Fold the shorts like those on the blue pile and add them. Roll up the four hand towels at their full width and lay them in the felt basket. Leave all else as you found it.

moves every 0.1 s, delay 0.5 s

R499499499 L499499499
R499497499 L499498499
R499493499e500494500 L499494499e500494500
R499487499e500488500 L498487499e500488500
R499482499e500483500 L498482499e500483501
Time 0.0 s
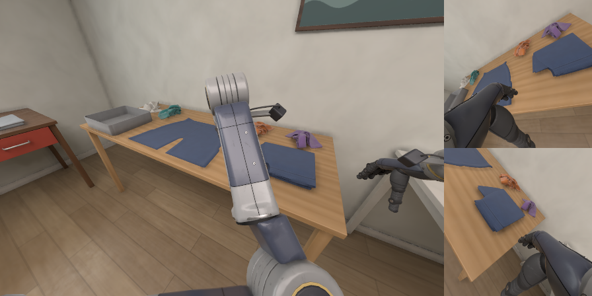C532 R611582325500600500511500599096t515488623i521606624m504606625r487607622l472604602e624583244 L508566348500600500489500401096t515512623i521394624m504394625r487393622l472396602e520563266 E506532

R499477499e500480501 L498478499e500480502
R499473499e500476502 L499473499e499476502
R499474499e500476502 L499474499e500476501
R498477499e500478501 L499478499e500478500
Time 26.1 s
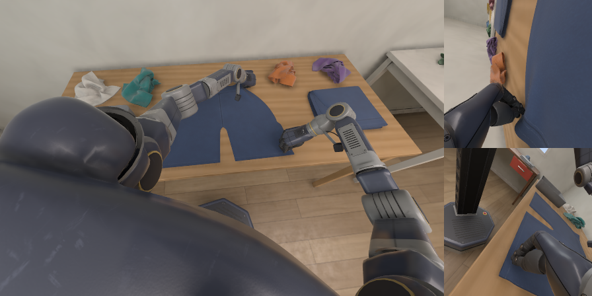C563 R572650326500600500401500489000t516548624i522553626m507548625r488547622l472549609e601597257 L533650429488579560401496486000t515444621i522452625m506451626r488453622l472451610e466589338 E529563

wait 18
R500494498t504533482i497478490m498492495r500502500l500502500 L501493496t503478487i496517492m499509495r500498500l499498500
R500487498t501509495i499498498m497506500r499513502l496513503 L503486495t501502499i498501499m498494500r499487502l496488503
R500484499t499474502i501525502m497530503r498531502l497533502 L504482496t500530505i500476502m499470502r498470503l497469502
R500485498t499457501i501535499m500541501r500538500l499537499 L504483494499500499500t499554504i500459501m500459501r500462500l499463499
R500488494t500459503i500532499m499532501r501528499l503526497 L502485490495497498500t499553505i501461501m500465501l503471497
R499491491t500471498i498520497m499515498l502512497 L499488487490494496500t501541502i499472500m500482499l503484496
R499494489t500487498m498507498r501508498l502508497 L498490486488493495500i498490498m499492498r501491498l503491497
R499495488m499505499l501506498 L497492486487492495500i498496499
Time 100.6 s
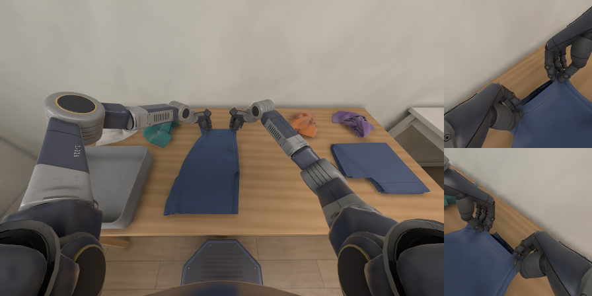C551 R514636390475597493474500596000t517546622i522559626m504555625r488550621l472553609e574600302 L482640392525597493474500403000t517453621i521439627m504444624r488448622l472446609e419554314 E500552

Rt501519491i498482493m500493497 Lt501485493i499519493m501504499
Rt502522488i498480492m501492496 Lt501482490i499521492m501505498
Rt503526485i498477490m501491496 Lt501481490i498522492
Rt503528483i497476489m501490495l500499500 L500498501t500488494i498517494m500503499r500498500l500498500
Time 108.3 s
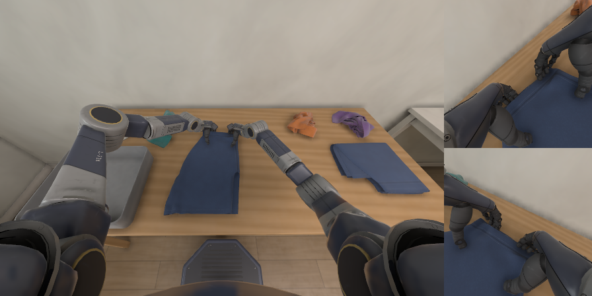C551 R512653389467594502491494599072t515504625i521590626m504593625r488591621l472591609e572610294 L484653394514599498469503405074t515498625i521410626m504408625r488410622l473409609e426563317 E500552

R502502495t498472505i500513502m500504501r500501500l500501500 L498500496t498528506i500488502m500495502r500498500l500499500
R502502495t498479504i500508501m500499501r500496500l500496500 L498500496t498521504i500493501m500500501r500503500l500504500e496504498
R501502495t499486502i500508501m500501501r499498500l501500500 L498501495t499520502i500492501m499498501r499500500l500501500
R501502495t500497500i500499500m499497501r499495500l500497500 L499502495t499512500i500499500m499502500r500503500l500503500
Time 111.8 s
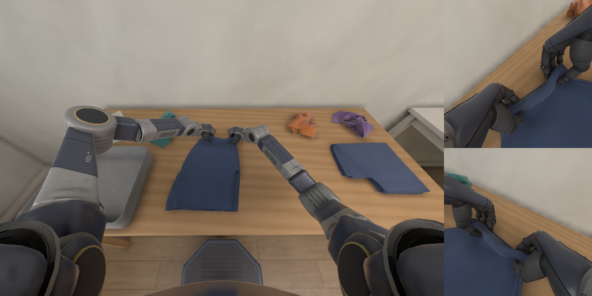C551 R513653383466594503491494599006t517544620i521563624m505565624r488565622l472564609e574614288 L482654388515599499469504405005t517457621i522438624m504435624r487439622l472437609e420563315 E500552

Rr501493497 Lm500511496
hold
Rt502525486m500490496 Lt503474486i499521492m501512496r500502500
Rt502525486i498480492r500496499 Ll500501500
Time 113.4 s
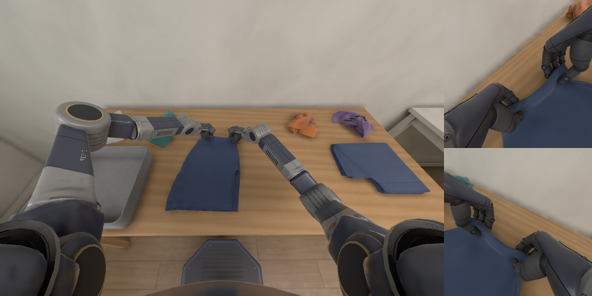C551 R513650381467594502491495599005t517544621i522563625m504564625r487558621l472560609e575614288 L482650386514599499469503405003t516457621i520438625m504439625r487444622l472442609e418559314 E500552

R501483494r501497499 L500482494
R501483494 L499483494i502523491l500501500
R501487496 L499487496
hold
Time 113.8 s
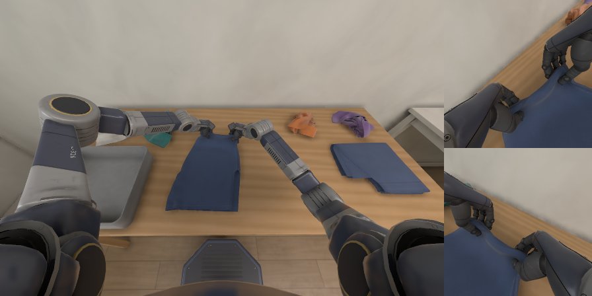C551 R513642379467594502491495599005t518544621i523563625m504564625r488557621l472560609e576613288 L482643384515599499469503405003t517457622i520438626m504439625r487444622l472443609e416553313 E500552

L500499498t503471484m501511495
Lr500501500
R500499499
hold
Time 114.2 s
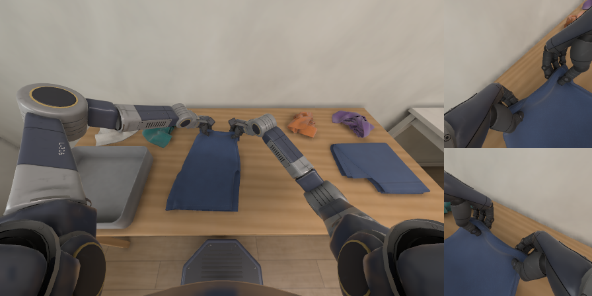C551 R513635377467594502491495599004t518544621i523563625m504563625r488556620l472560609e578612289 L482635382515599499469503405003t516457622i519438626m503440625r487445622l473443609e414548311 E500552

R500496497 L500496497501500500500
R500486493503500500500 L500484493503500500500e499486497
R501475490505500500500 L501473489505500500500e497475493
R501471488506500500500 L501468486506500500500
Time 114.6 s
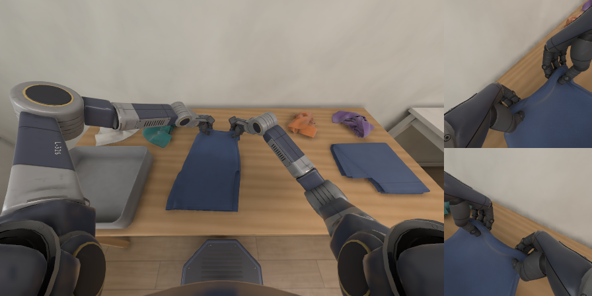C551 R513634377467594502491495599004t518544621i523563625m504563625r488556620l472560609e578611289 L482634381515599499469503405003t518457622i523439626m503440625r487446622l473444609e414547311 E500552

R500470488507500500500 L501468485506500500500
R500471488506500500500 L500469486506500500500
R500472489506500500500 L500470486506500500500e483497488
R500473489506500500500 L501471487506501500500e478508488
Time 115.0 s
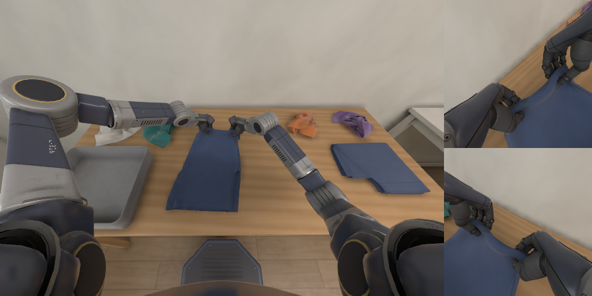C551 R513630375467594504491492599004t518544621i523563625m504563625r488556620l472560609e579612288 L482630380514599502469506405003t518457622i523439626m503440625r487446622l473444609e414544310 E500552

R500474489506500500500e506496502 L500472487507501500500e479513489
R500474490507500500500 L500473487507500500500e483509490
R500474490507500500500 L501473487507500500500e485509491
R501474489507500500500 L501472487507500500500e488508492
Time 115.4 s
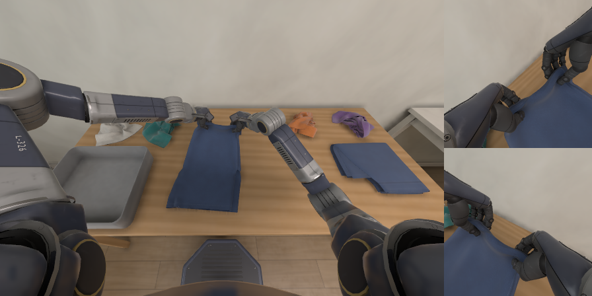C551 R513617371467593513491483598004t518544621i523564625m504563625r488556620l472560609e580612287 L482616375514598511469515406003t518457622i523438626m503440625r487446622l473444609e409534305 E500552

R500474489507500500500i497478492 L500473487506500500500l500501500e488509492
R500474490507500500500 L500473487506500500500e490509493
R500475490507500500500 L501473488507500500500e491509494
R501475491506500500500t502526486m501490496 L501473489507500501500e492508495
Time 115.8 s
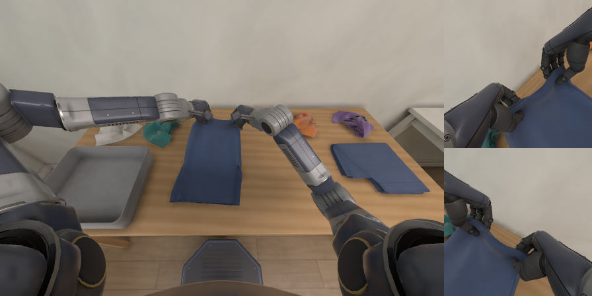C551 R513606367467591523491473596004t518544621i523564626m504563625r488556620l472560609e582611287 L482603370514597521469525408003t518457622i523438626m503440626r487446622l473444609e400537300 E500552

R501474492505500500500 L500473490506500501500e495502495
R500474493506500500500i500477491l501499500 L500473492505500500500e496502496
R500475492506500500500m500489496 L501473492505500500500e495507498
R500475492506500500500 L500473491506500500500e497509499
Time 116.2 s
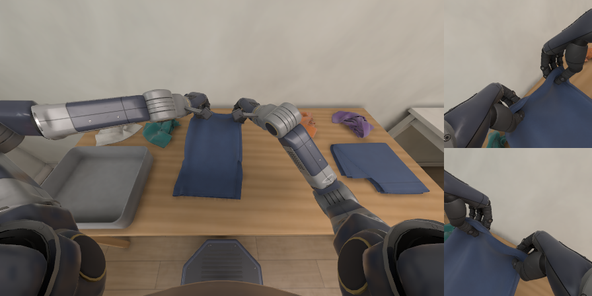C551 R513594363467588533491463592004t517545621i520564626m504563625r488556620l472560609e583610288 L482592365514594531469534411003t518456622i523438626m503439626r487446622l473445610e394541296 E500552

R500474492505500500500 L500473491506500500500e497508499
R501474493505500500500 L500473491506501500500e498503498
R501474493506500500500i500476491 L501473492506501500500e499504500
R500473495506500500500 L501471494506500500500e500504502
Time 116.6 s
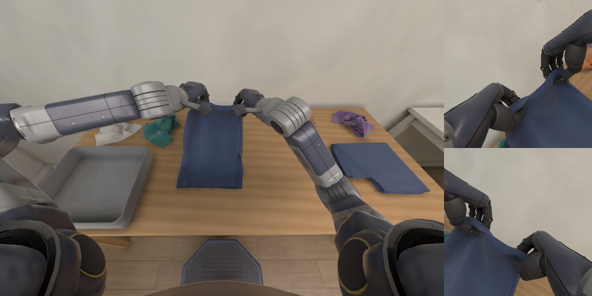C551 R513583360467585540491454589004t517545621i520565626m504563625r488556620l472559609e584606291 L482580362514591539469542415003t518456622i523438626m503439626r487446622l473445610e392543294 E500552

R500471497506500500500 L500469496506500500500
R500470498506500500500 L500468497506500500500i497524490e502498502
R501469498507500500500 L500468497506500500500e503504505
R501470498507500500500 L501469497506500500500e504501505
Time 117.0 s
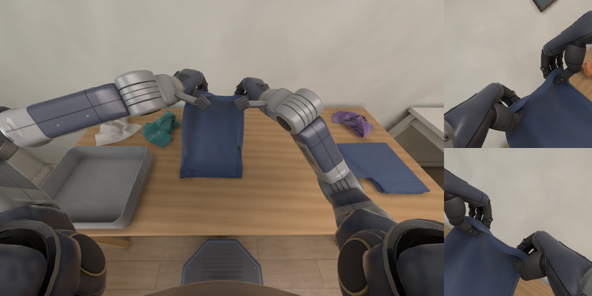C551 R513572358466582547491447585004t517545621i520565626m503563625r488556620l473559609e585602295 L482568359514587547468549419003t518456622i523438626m503439626r487446622l473445610e390546293 E500552

R500473498506500500500 L500472497506500500500i491522491m501512495r500501499e503494501
R500484498 L500483497504500500500
Lt501471484
R501499499 Li500525490
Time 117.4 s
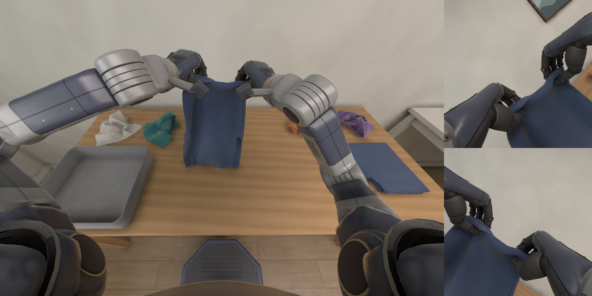C551 R513559357466577554491440579004t518545621i521565626m503563625r488556620l473559609e585595300 L482555358514583555468556424002t519456622i527438626m503439626r487446622l473445610e391546294 E500552

hold
hold
hold
hold
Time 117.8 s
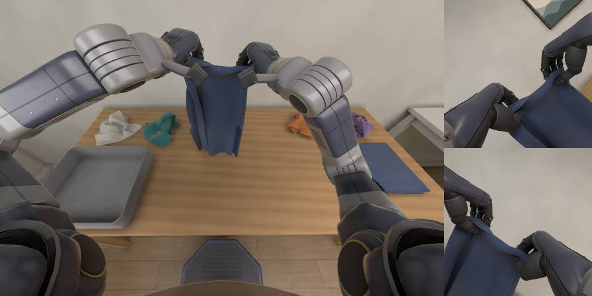C551 R513550357466573559490435575004t518545621i521565626m503563625r488556620l473559609e585588304 L482545358514579560468561427001t517455621i517438626m503442625r487447621l473445610e392544294 E500552

hold
hold
hold
hold
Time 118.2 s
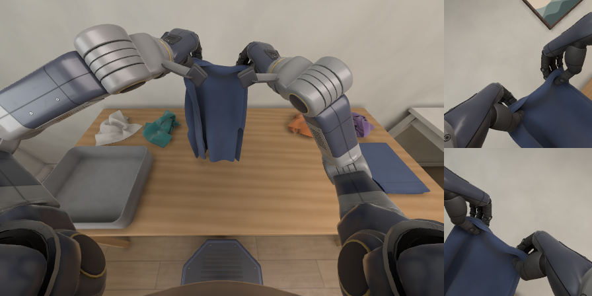C551 R513550357466573559491435575004t518545621i521565626m503563625r488556620l473559609e585588304 L482545358514579560468561427000t517455622i515438626m503442625r487447621l473445610e392544294 E500552

hold
hold
hold
hold
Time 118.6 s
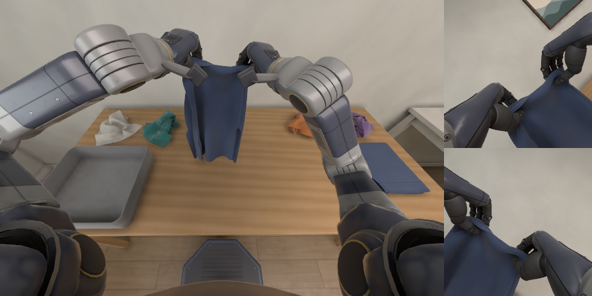C551 R513550357466573559491435575004t518545621i521565626m503563625r488556620l473559609e585588304 L482545358514579560468561427000t517455622i516438626m503442625r487447621l473445610e392544294 E500552

hold
hold
hold
hold
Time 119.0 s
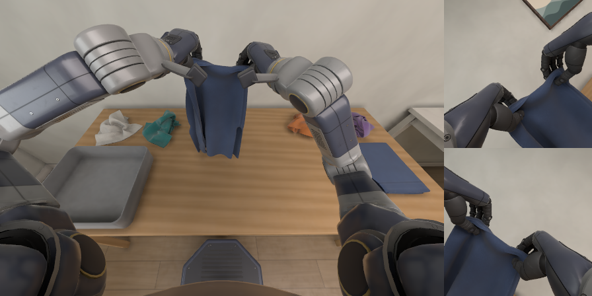C551 R513550357466573559491435575004t518545621i521565626m503563625r488556620l473559609e585588304 L482545358514579560468561427000t517455622i516438626m503442625r487447621l473445610e392544294 E500552

hold
hold
hold
hold
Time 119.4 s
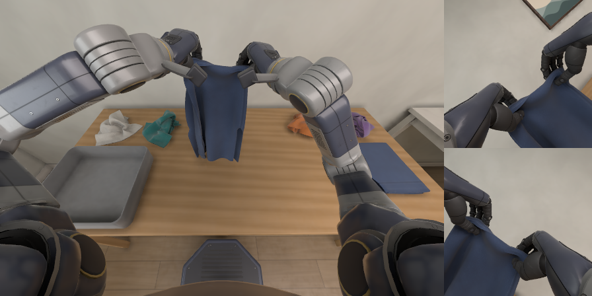C551 R513550357466573559491435575004t518545621i521565626m503563625r488556620l473559609e585588304 L482545358514579560468561427000t517455622i516438626m503442625r487447621l473445610e392544294 E500552

hold
hold
hold
hold
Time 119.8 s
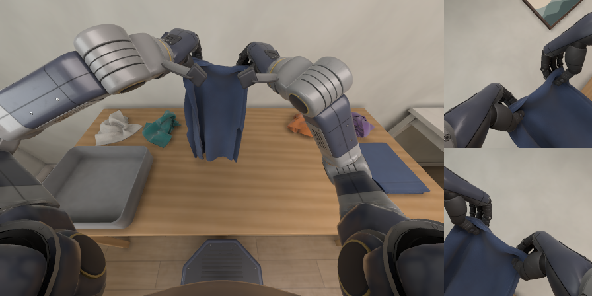C551 R513550357466573559491435575004t518545621i521565626m503563625r488556620l473559609e585588304 L482545358514579560468561427000t517455622i516438626m503442625r487447621l473445610e392544294 E500552

hold
hold
hold
hold
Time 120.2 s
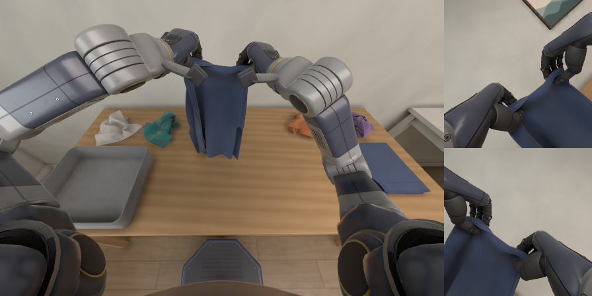C551 R513550357466573559491435575004t518545621i521565626m503563625r488556620l473559609e585588304 L482545358514579560468561427000t517455622i516438626m503442625r487447621l473445610e392544294 E500552

hold
hold
hold
hold
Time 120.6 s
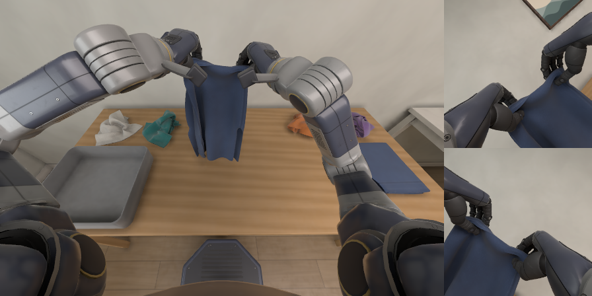C551 R513550357466573559491435575004t518545621i521565626m503563625r488556620l473559609e585588304 L482545358514579560468561427000t517455622i516438626m503442625r487447621l473445610e392544294 E500552

hold
hold
hold
hold
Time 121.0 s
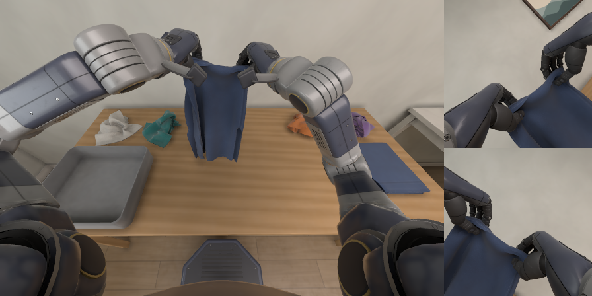C551 R513550357466573559491435575004t518545621i521565626m503563625r488556620l473559609e585588304 L482545358514579560468561427000t517455622i516438626m503442625r487447621l473445610e392544294 E500552

hold
hold
hold
hold
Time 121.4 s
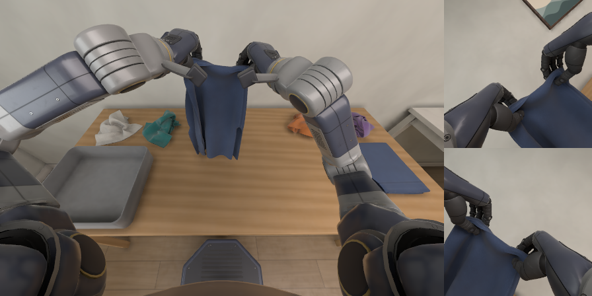C551 R513550357466573559491435575004t518545621i521565626m503563625r488556620l473559609e585588304 L482545358514579560468561427000t517455622i516438626m503442625r487447621l473445610e392544294 E500552

hold
hold
hold
hold
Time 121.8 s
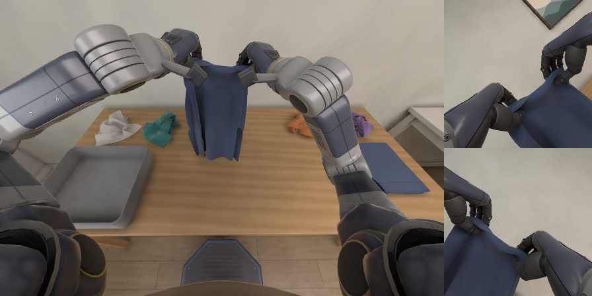C551 R513550357466573559491435575004t518545621i521565626m503563625r488556620l473559609e585588304 L482545358514579560468561427000t517455622i516438626m503442625r487447621l473445610e392544294 E500552

hold
hold
hold
hold
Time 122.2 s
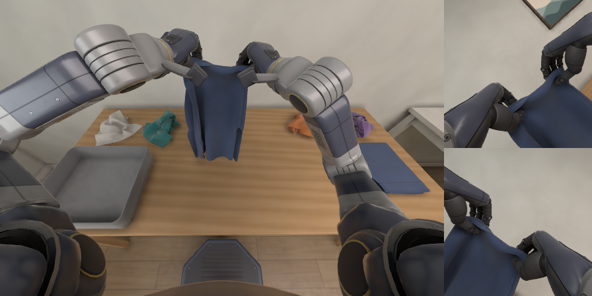C551 R513550357466573559491435575004t518545621i521565626m503563625r488556620l473559609e585588304 L482545358514579560468561427000t517455622i516438626m503442625r487447621l473445610e392544294 E500552

hold
hold
hold
hold
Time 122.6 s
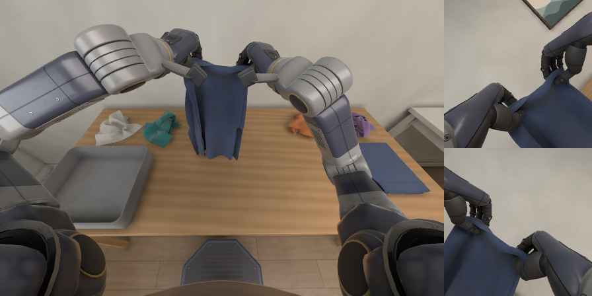C551 R513550357466573559491435575004t518545621i521565626m503563625r488556620l473559609e585588304 L482545358514579560468561427000t517455622i516438626m503442625r487447621l473445610e392544294 E500552

hold
hold
hold
hold
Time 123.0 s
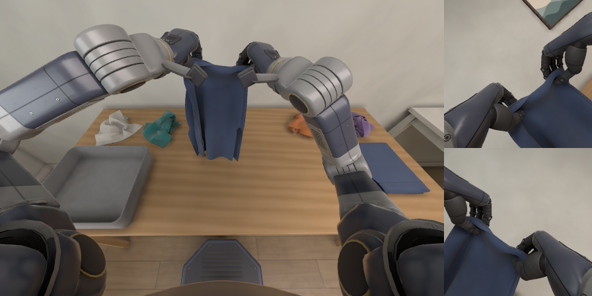C551 R513550357466573559491435575004t518545621i521565626m503563625r488556620l473559609e585588304 L482545358514579560468561427000t517455622i516438626m503442625r487447621l473445610e392544294 E500552

hold
hold
R501499498 L501498498
R505497496499501498500 L505498495499500498500
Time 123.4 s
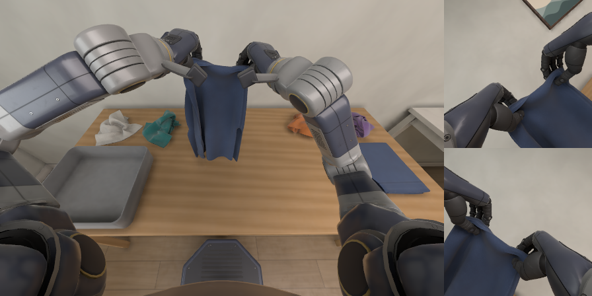C551 R513550357466573559491435575004t518545621i521565626m503563625r488556620l473559609e585588304 L482545358514579560468561427000t517455622i516438626m503442625r487447621l473445610e392544294 E500552

R510494493498501497500 L509498492498500497500
R512492491497500497500 L511498490497500497500
R512492491497500496500 L511498490497500497500
R512493492497500496500 L511498491497500497500
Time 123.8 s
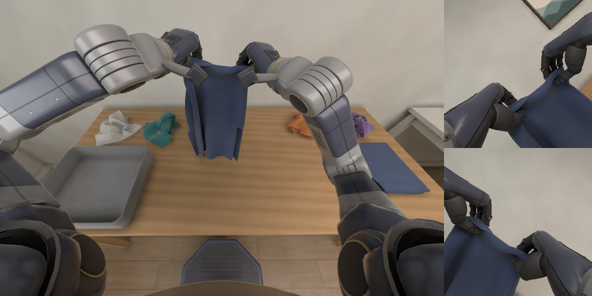C551 R513550357466573559491435575004t518545621i521565626m503563625r488556620l473559609e585588304 L482545358514579560468561427000t517455622i516438626m503442625r487447621l473445610e392544294 E500552

R511493492497500497500 L511498491497500496500
R511493492497501497500 L510498491497500496500
R511493491497501496500t502526485l500499500 L511498490497501497500
R511493491497500496500m501489495 L511498491497500497500e507494505
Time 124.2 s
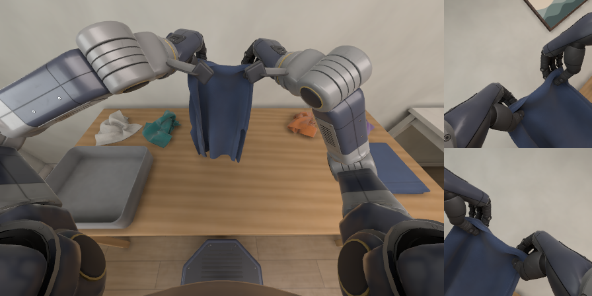C551 R517548354470577557488438578004t518545621i521565626m503563625r488556620l473559609e587585305 L486545355517580557471560425000t517455622i516438626m503442625r487447621l473445610e394544296 E500552

R511493492497500496500 L511498491498500496500
R511493492498500496500 L510499491497500496500
R510493492498501497500 L509499491497500497500
R506495494 L506498494
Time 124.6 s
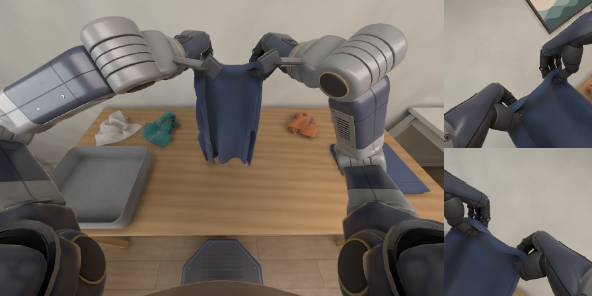C551 R522545351474581553486442580004t518545621i521565626m503563625r488556620l473559609e589580305 L491545351522582553473557423000t517455622i516438626m503442625r487447621l473445610e397543299 E500552

R502498497499500499500 L502499497
hold
L499499499500500499500
hold
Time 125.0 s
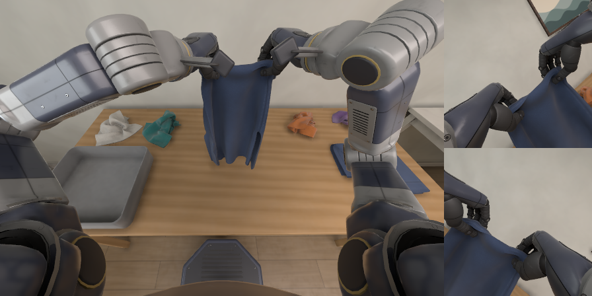C551 R527543348479584550482447583004t518545621i521565626m503563625r488555620l473558609e591575305 L496545348526583550476555420000t517455622i516438626m503442625r487447621l473445610e400541302 E500552

hold
Le504509505
Le507519510
Le508520510
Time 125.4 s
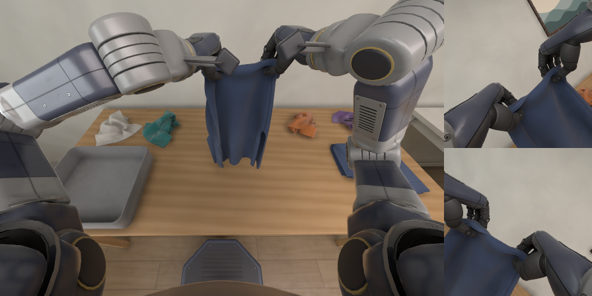C551 R528542347480585549482448584004t518545621i521564626m503563625r488555620l473558609e592573306 L497545347527583549477555420000t517455622i516438626m503442625r487447621l473445610e402541302 E500552

hold
hold
hold
hold
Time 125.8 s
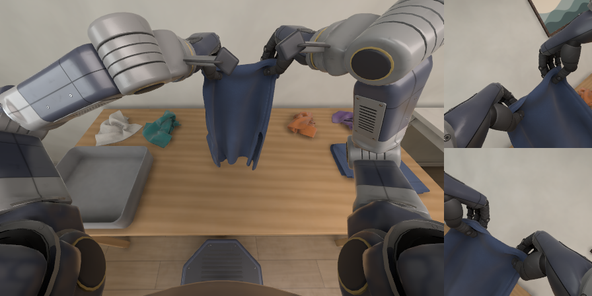C551 R528542347480585549482448584004t518545621i521564626m503563625r488555620l473558609e592573306 L497545347528583549477555420000t517455622i516438626m503442625r487447621l473445610e402543303 E500552

hold
hold
B500498500
B499494500
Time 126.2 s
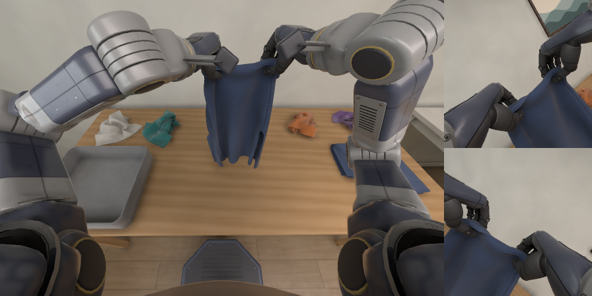C551 R528542347480585549482448584004t518545621i521564626m503563625r488555620l473558609e592573306 L497545347528583549477555420000t517455622i516438626m503442625r487447621l473445610e404547306 E500552

B499488500
B498482500
B498476500
B497471500
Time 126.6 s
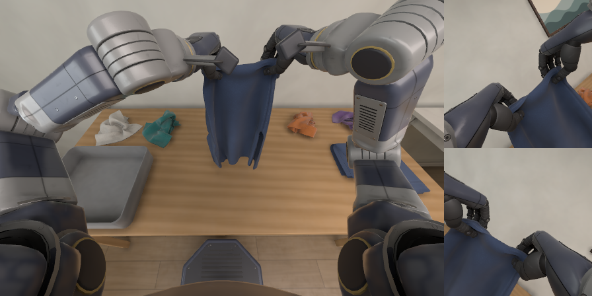C551 R528542347480585549482448584004t518545621i521564626m503563625r488555620l473558609e592573306 L497545347528583549477555420000t517455622i516438626m503442625r487447621l473445610e404547306 E500552

B497466500
B496460501
B496455501
B495451500
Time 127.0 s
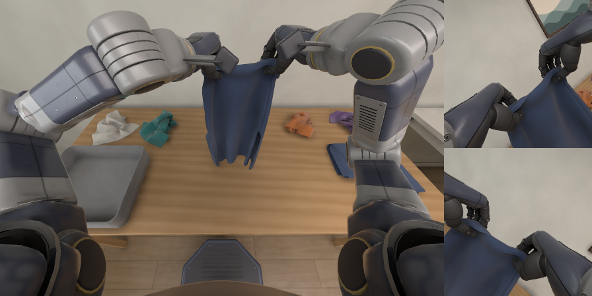C551 R528542347480585549482448584004t518545621i521564626m503563625r488555620l473558609e591573306 L497545347528583549477555420000t517455622i516438626m503442625r487447621l473445610e404547306 E500552

B495447500
B495443500
B495440501
B494437501
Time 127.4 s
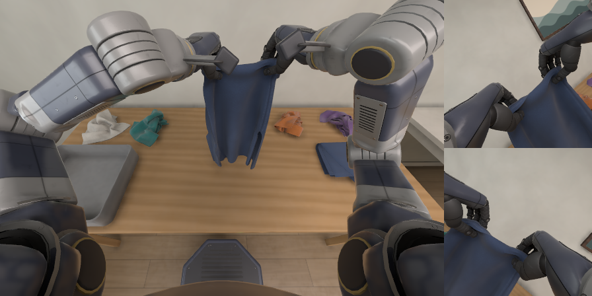C551 R528542347480585549482448584004t518545621i521564626m503563625r488555620l473558609e590573306 L497545347528583549477555420000t517455622i516438626m503442625r487447621l473445610e402547306 E500552

B494435500
B493433500
B493431501
B494430501
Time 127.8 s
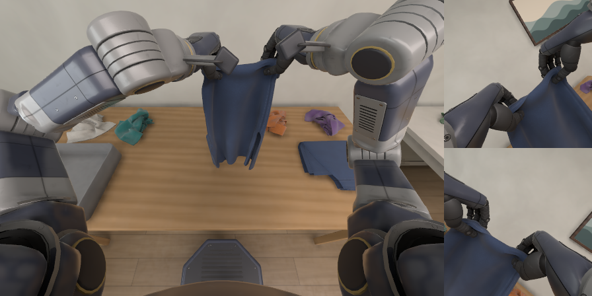C551 R528542347480585549482448584004t518545621i521564626m503563625r488555620l473558609e589573306 L497544347528583549477555420000t517455622i516438626m503442625r487447621l473445610e401547306 E500552

B494430500
B493431500
B493431501
L499499498500500500500 B494432501
